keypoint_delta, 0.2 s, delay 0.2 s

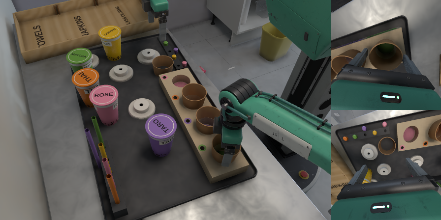R -34 559 856, 0 100 0, 35 0 -94, 110. L 170 683 442, 1 100 0, -12 0 -99, 99. Camera 1516, 0 76 65, 100 1 0

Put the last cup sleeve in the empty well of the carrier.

R500501500494500497506500502 L500482500
